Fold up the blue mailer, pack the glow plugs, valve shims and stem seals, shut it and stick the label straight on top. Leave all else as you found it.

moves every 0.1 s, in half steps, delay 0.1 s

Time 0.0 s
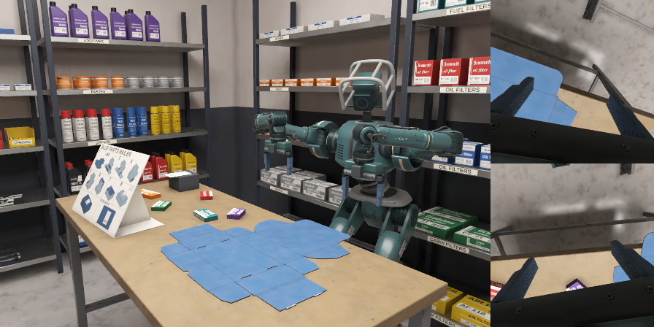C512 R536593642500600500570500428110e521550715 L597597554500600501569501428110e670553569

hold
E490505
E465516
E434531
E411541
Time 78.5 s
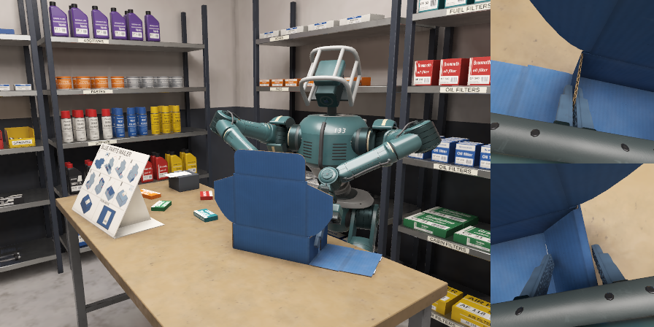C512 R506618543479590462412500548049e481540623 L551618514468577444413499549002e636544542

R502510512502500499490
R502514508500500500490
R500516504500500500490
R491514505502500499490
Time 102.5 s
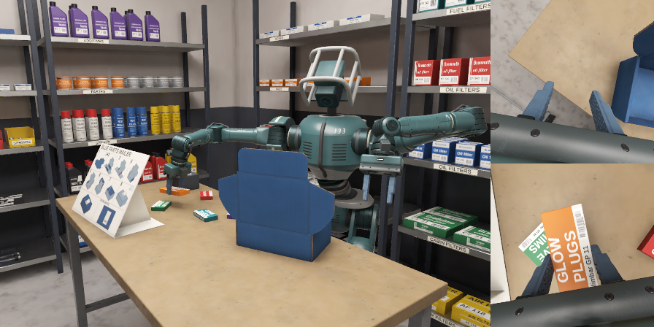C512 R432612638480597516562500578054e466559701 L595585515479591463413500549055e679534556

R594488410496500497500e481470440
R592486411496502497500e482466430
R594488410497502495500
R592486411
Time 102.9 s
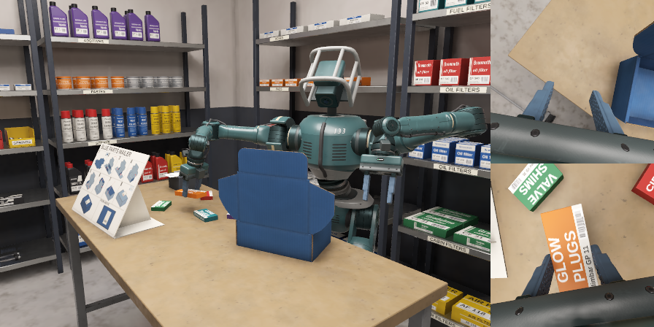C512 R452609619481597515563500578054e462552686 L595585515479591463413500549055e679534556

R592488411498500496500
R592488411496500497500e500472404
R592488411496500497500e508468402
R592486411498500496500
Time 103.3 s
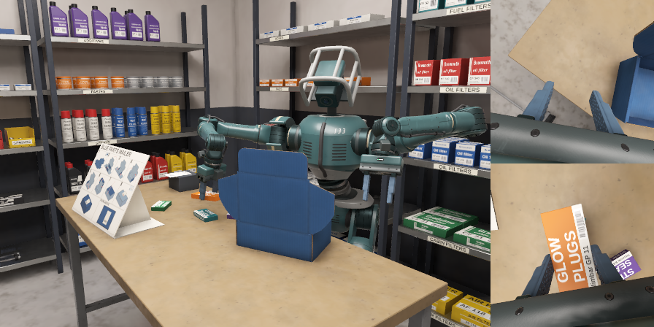C512 R472607600483598513563500578054e462546666 L595585515479591463413500549055e679534556

R591486412498500496500
R591488412496500497500
R592488411496500497500
R593486412496500497500
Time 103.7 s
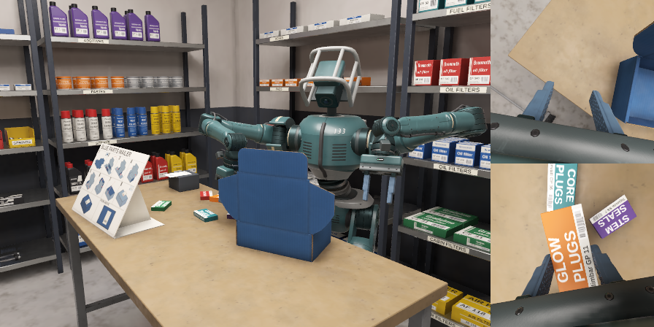C512 R492604582485598512563500578054e468543643 L595585515479591463413500549055e679535556

R592486413496500497500e555486404
R591486412496500497500e563488406
R591486412496500497500e570494411
R592488413498500496500e578500414
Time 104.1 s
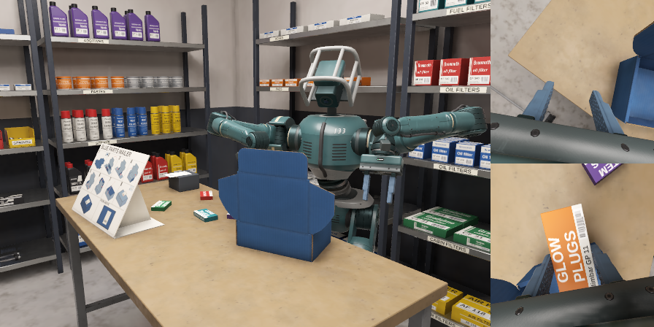C512 R512601563487599511563500577054e481541623 L595585515479591463413500549055e679534556

R592490413498500496500
R590498414496500497500
R582516421
R552560449497500499500
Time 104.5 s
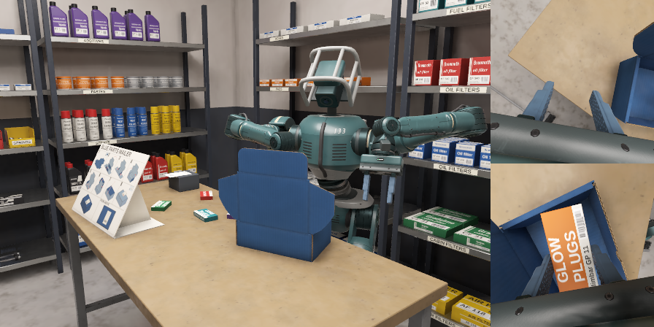C512 R531602546489599510564500577054e500543607 L595585515479591463413500549055e679534556

R522598477
R499598494
R497574499
R498548501
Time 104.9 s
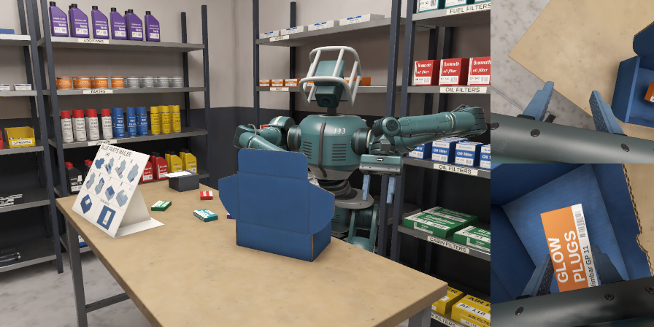C512 R534620543489599509564500577054e504553603 L595585515479591463413500549055e679534556

R498530501
R498514501
hold
hold
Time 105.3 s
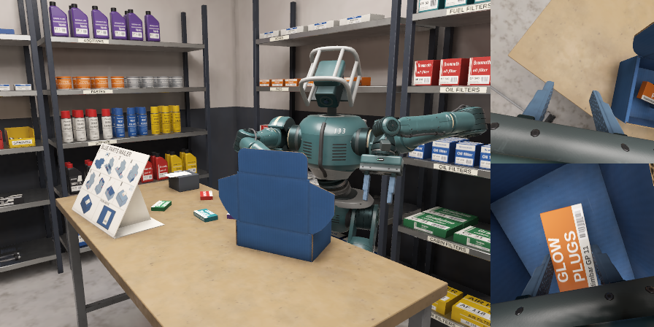C512 R534624543489599509564500577054e504555603 L595585515479591463413500549055e679534556

R500502500500500500515
hold
hold
hold
hold
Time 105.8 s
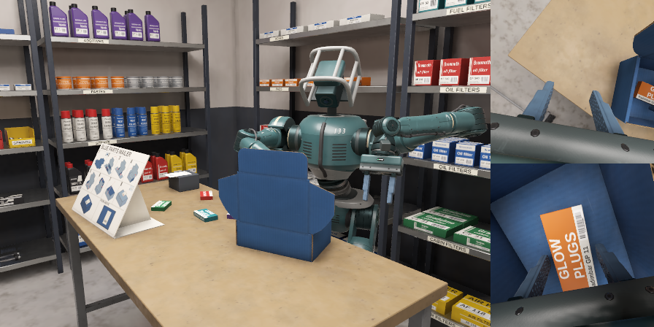C512 R534624543489599509564500577069e504555603 L595585515479591463413500549055e679534556

hold
R500494500
R500472500
R498444501
R495412503499498498500
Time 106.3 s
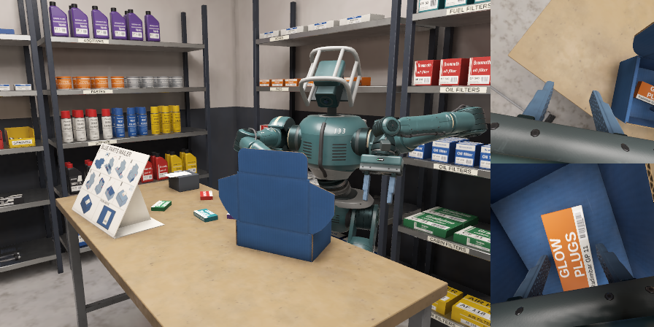C512 R534620543489599509564500577069e503552603 L595585515479591463413500549055e679534556

R487398509500494500500
R458418532499480503500
R428454555499464503500
R409486571499456503500
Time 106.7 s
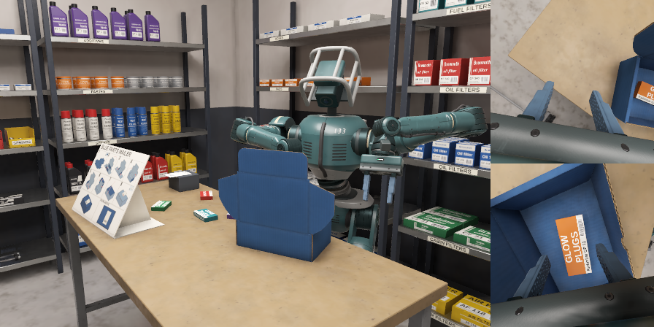C512 R528603547487599507555501583069e494543611 L595585515479591463413500549055e679534556

R406504574500452504500
R407512576500452504500
R406512574500452504500
R406512574498452505500
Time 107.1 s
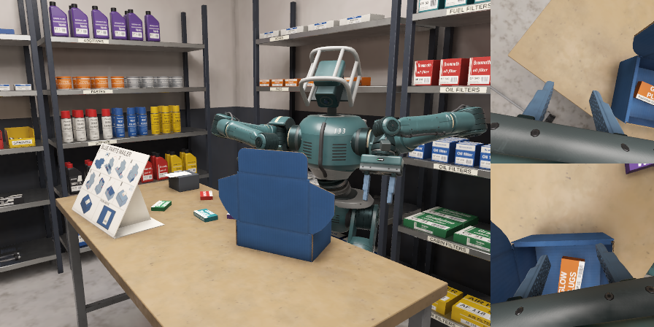C512 R508603563483599501523503597069e476542629 L595585515479591463413500549055e679534556

R406512574498454505500e439506606
R406512574500454504500e448510613
R406512574500452504500e458516614
R406510574500452504500
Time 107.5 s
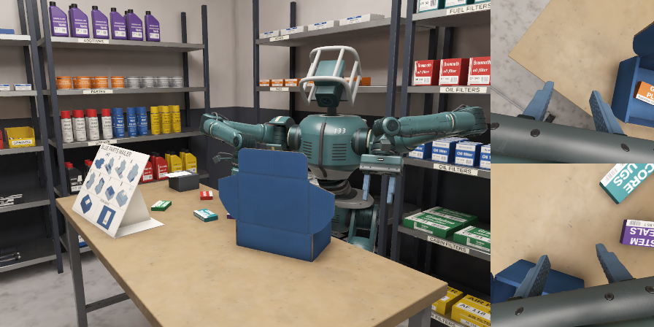C512 R488606578481598493489505599069e464545653 L595586515479591463413500549055e679535556

R408510573499454503500
R409512575500454504500
R407512576500452504500
R409512575500452504500
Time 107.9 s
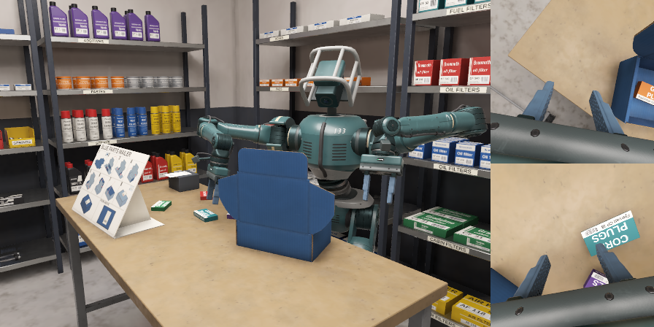C512 R468608594482597485455505589069e461551679 L595585515479591463413500549055e679534556

R408512573498452505500
R409512575498452505500
R409510575500452504500
R409510575500452504500
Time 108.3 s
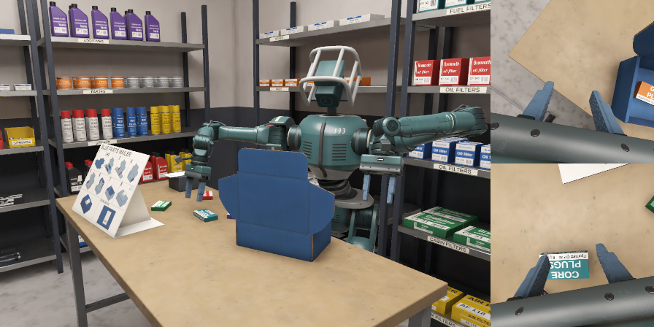C512 R448610610485596478427505569069e465558699 L595585515479591463413500549055e679534556

R411512574498450505500
R411512574497450504500
R412510573497452504500
R420510567500458504500
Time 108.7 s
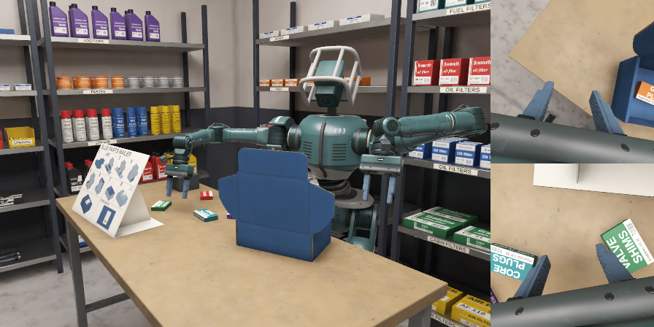C512 R429612625491596472408503539069e469561708 L595585515479591463413500549055e679534556

R433508557500464504500
R450506541500472504500
R467504527499480503500
R484502513
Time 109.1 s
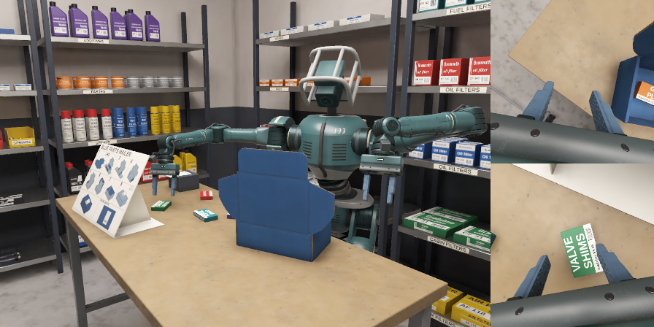C512 R416614636496595470401501516069e469561709 L595585515479591463413500549055e679534556

hold
hold
R500500500501500502521
hold
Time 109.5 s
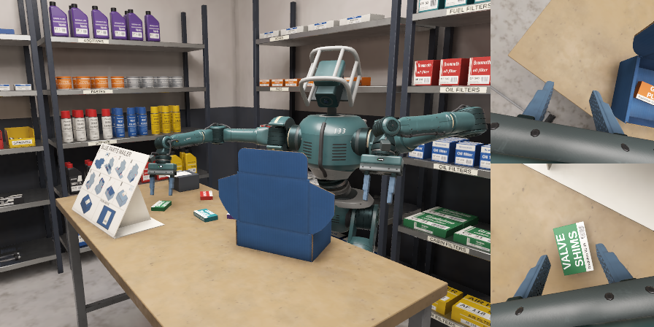C512 R414614637496595470401500514069e469561709 L595585515479591463413500549055e679534556

hold
R502504499
R501518497
R501536497
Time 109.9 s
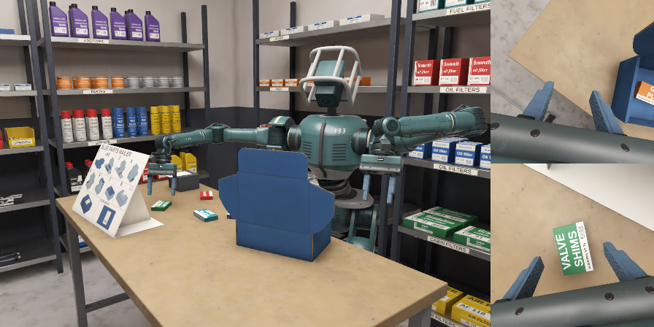C512 R415615637495595470401500514090e469561708 L595585515479591463413500549055e679534556

R500550496
R500554496
R500544496
R498528496
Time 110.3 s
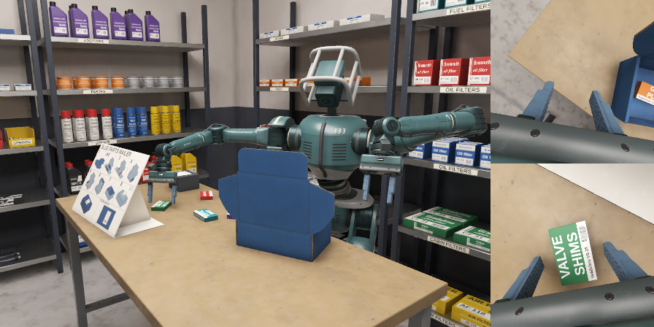C512 R415625636496595470401500514090e468561707 L595585515479591463413500549055e679534556

R499514498
hold
hold
R499504498500500500495
R499502498
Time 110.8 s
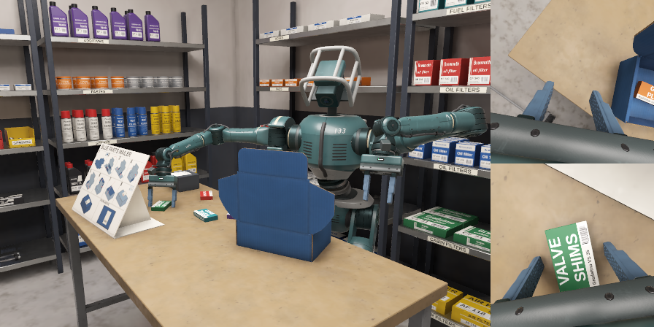C512 R415627636496595470401500514090e468561706 L595585515479591463413500549055e679534556

hold
R499500498500498500495
hold
R500500500500500500495
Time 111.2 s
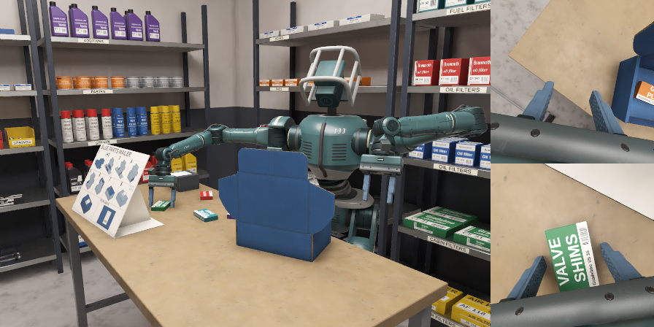C512 R414627636496595470401500513081e468561706 L595585515479591463413500549055e679534556

hold
R500500500500500500495
hold
R500500500500500500495
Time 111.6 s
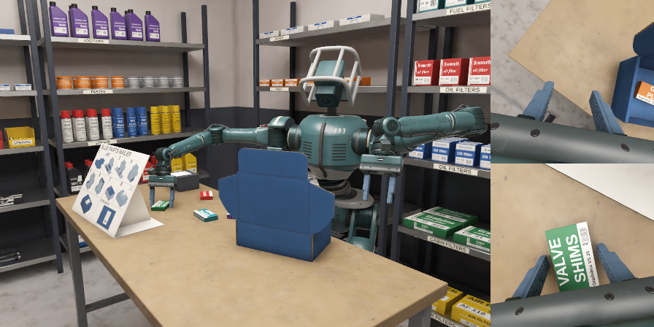C512 R414627635496595470401500513071e468561706 L595585515479591463413500549055e679534556

hold
R500500500500500500495
hold
R500500500500500500495
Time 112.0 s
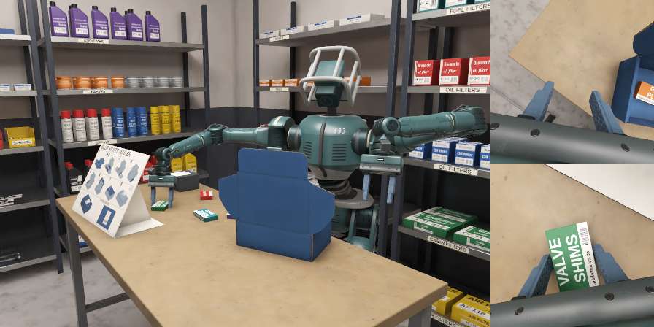C512 R414627635496595470401500513061e468561706 L595585515479591463413500549055e679534556

hold
R500500500500500500495
hold
R500500500500500500495
R500498500
R500484500
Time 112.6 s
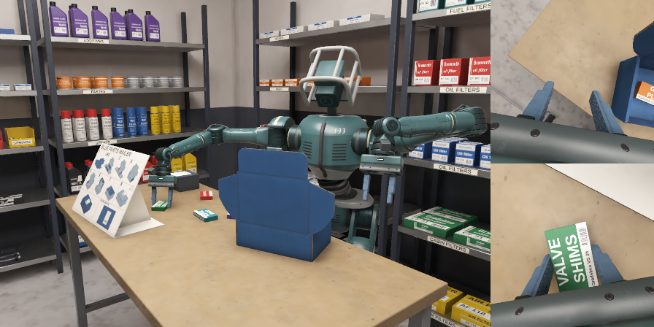C512 R414627636496595470401500513055e468561706 L595585515479591463413500549055e679534556

R504464495
R529448475498504501500
R558442452498506501500
R576450435500506500500
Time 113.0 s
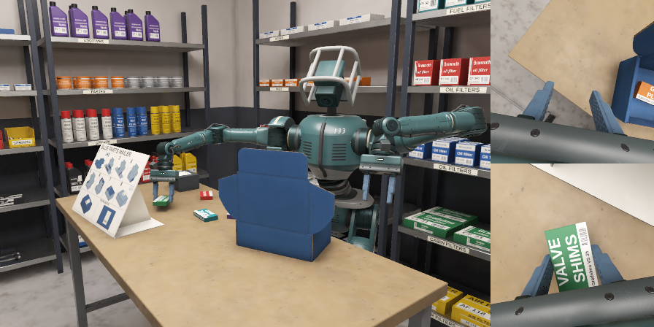C512 R421617631495595469401500516055e469561708 L595585515479591463413500549055e679534556

R586462428500508500500
R591472425499508498500
R591472425499508498500
R590470423500508500500
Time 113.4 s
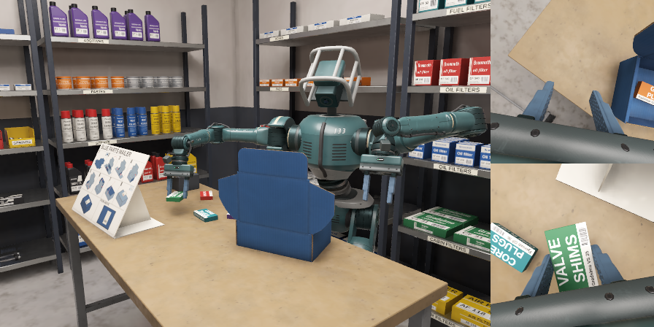C512 R439610615493595470402500521055e467560704 L595585515479591463413500549055e679534556

R591472425500508500500
R591472425499508498500e480480443 Le500500500
R591472425499510498500e481472433
R588468424500510500500
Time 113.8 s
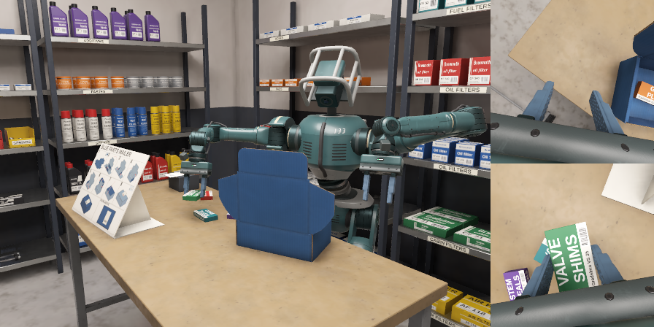C512 R459604600492595470404500527055e463556691 L595585515479591463413500549055e679534556

R589474426500508500500
R591480425500508500500
R595486423500508500500
R595494423497508499500e508472393
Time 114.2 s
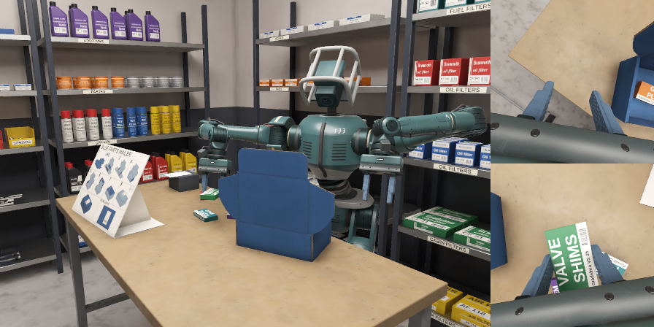C512 R478600584490595472406499533055e461551671 L595585515479591463413500549055e679534556

R595500423497510499500
R591500425500510500500
R592502422500508500500
R594502421497508499500
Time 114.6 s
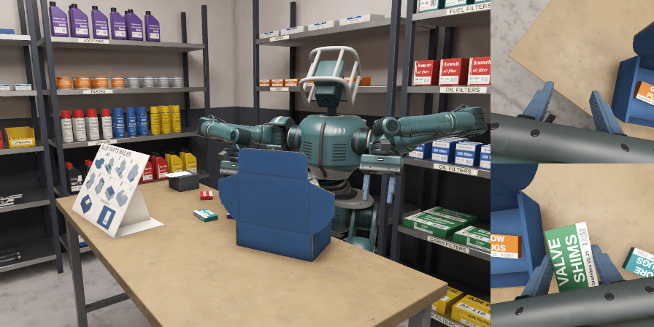C512 R498601568488595472408500539055e466546647 L595585515479591463413500549055e679534556

R593502424497508499500
R594500426500508500500e561488396
R593500424500508500500e571488400
R595504423498508501500e578498405
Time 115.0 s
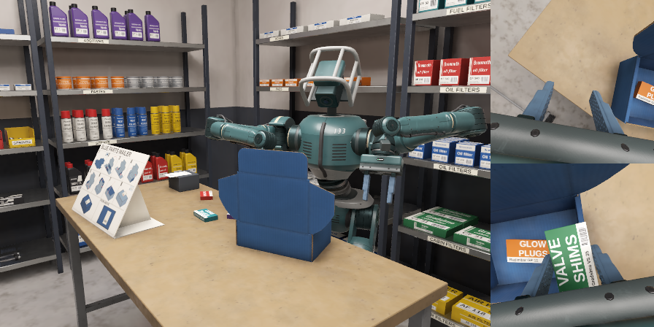C512 R518601552486595473411500545055e478544625 L595585515479591463413500549055e679534556

R590514428497508499500e579506416
R565550448499506498500
R536584469500504500500
R512588489
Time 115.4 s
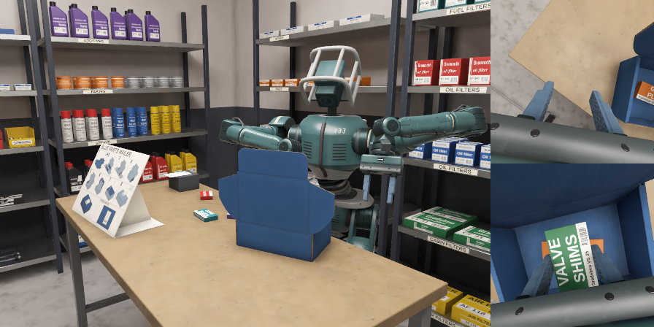C512 R533611541485595474413500549055e491549611 L595585515479591463413500549055e679534556

R504568498
R498544501
R498528501
R498514501
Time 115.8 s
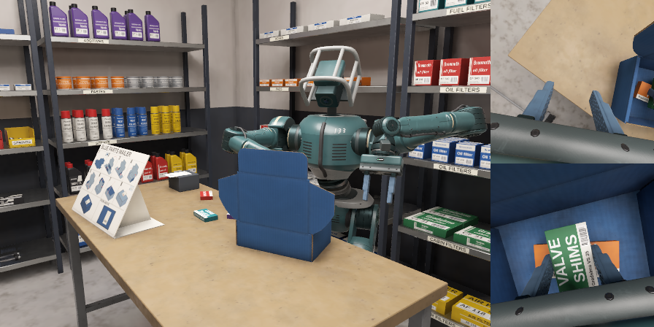C512 R533622540485595473413500549055e492555610 L595585515479591463413500549055e679534556

hold
hold
R498508501500500500515
hold
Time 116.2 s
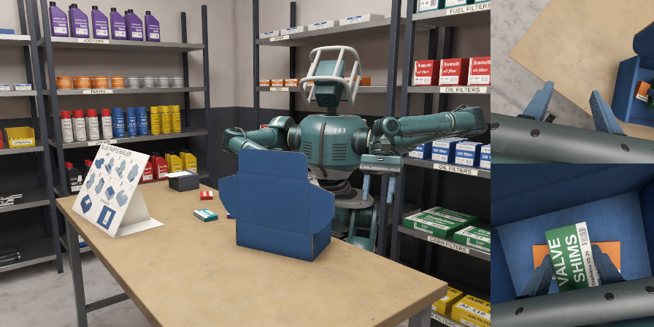C512 R533622540485595473413501550060e492555610 L595585515479591463413500549055e679534556

hold
R496508502
hold
hold
R496492502
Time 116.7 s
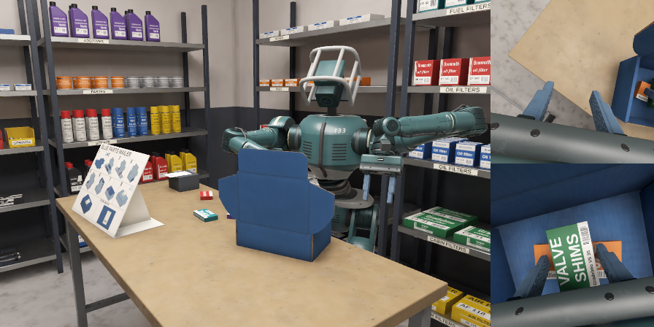C512 R534622540485595472413501549070e492555610 L595585515479591463413500549055e679534556

R496464502
R496426505
R492398514500498500500
R478404539500496500500
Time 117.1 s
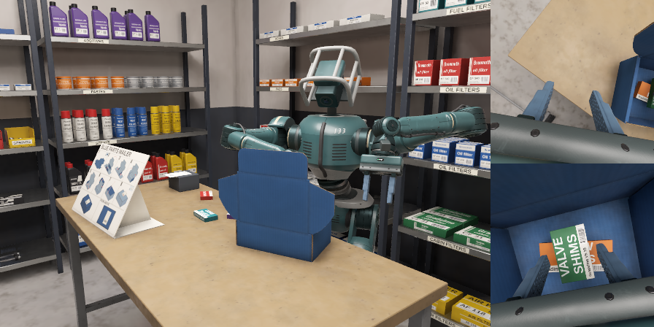C512 R532608541485595473413501549070e490548612 L595585515479591463413500549055e679534556

R459434575500494500500
R446466600502492499500e424472587
R440484608502490499500
R440494611503490501500
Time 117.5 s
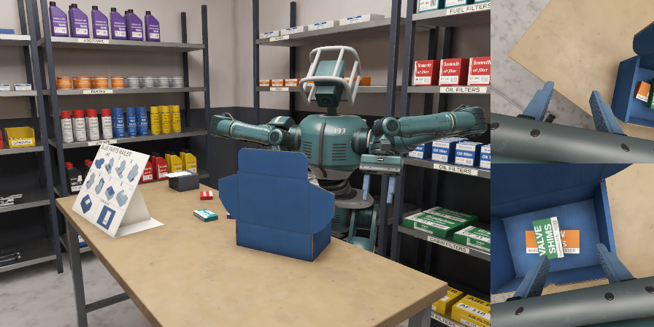C512 R522599560487595472410501544070e476542629 L595585515479591463413500549055e679534556

R439504613501490502500
R440516611500490500500
R441532610502492499500
R442546607503492501500
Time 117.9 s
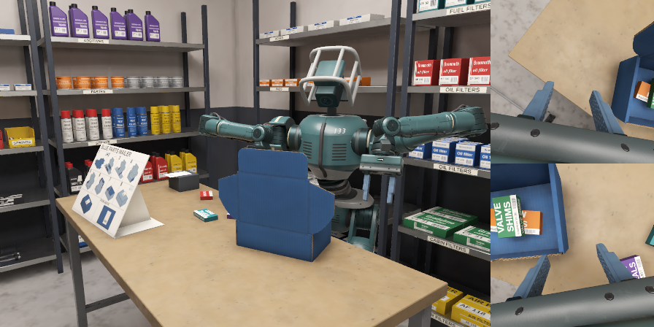C512 R509601583489595471407501538070e464546654 L595585515479591463413500549055e679534556

R443552604503492501500
R448548597502492499500
R454542587502492499500
R465534569
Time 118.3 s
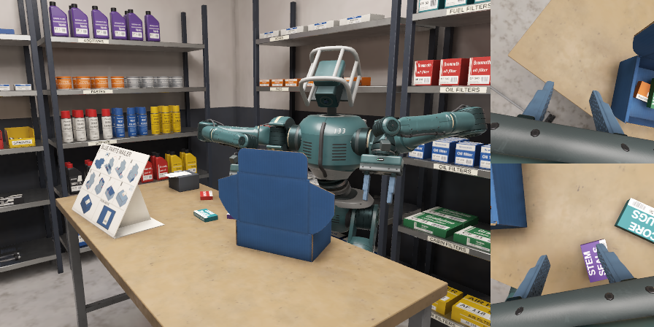C512 R498611603491595470405501532070e461555682 L595585515479591463413500549055e679534556

R474524548501496502500
R485514527
R494504510
R499500503502500499500
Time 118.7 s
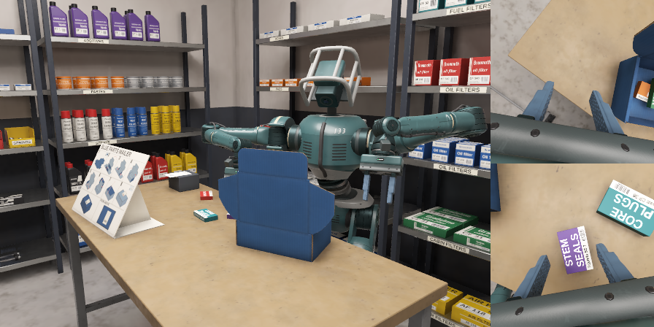C512 R495614610491595470405500530070e463558692 L595585515479591463413500549055e679534556

R500500500
hold
R500500500500500500513
hold
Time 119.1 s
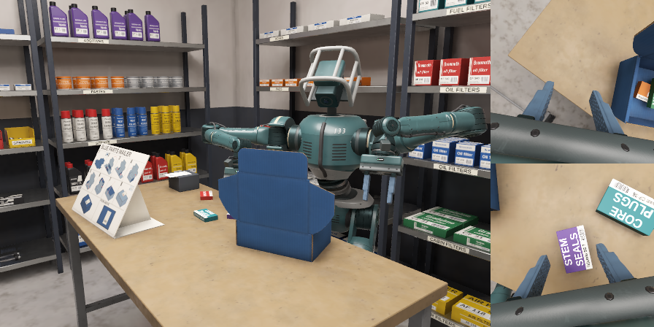C512 R495614610491595471405500530074e463558692 L595585515479591463413500549055e679534556

R501500502500498500500
R502500504
R501510502
R499528498
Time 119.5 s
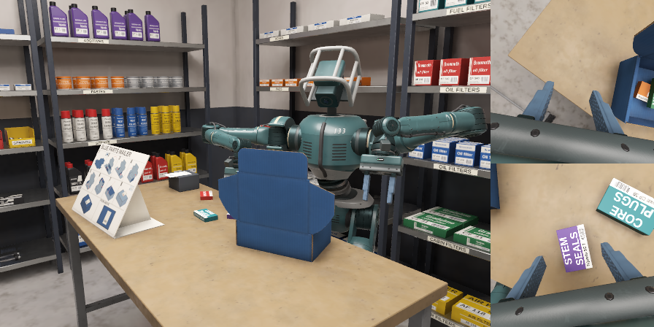C512 R495615610491595471404500529083e463558692 L595585515479591463413500549055e679534556

R498544496
R499554494
R499550494e495506487
R498538496e497502490
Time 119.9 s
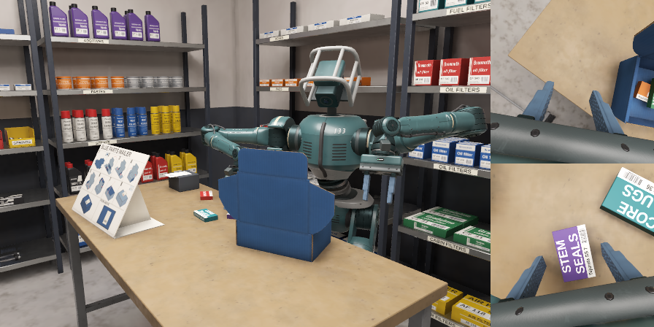C512 R495625609491595471404500529083e462560690 L595585515479591463413500549055e679534556

R499520498e497502495
R500508500e497502499
Re499502498
hold
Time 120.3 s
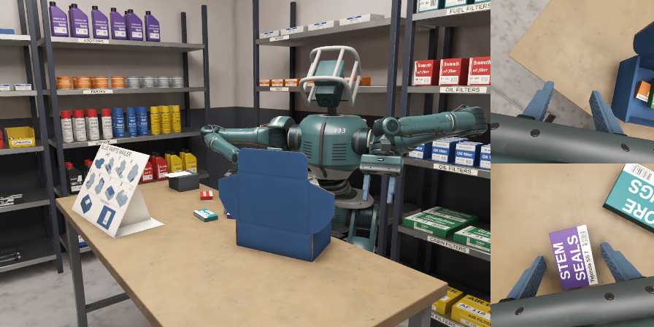C512 R494627609492595470404501529083e462560689 L595585515479591463413500549055e679534556

hold
R500504500501500502495
R500502500
hold
R496502500501500502495
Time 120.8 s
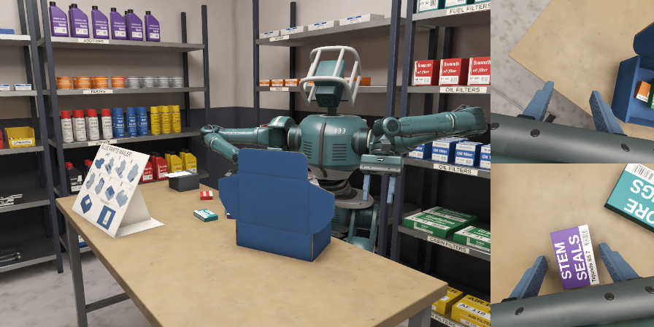C512 R495627609492595470404501529078e462560689 L595585515479591463413500549055e679534556

hold
R496502500501500502495
hold
R496502502501502502495
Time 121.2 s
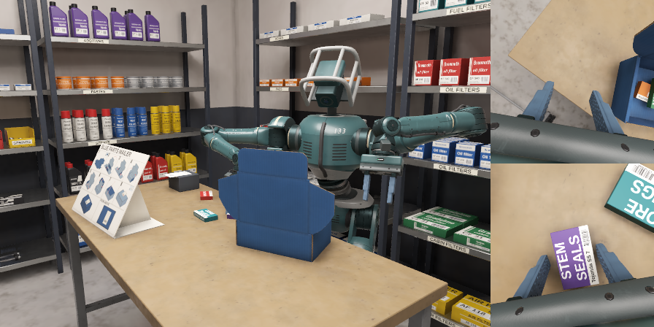C512 R495627609492595470404501528069e462560689 L595585515479591463413500549055e679534556

hold
R496502502501500502495
hold
R496502500501500502495
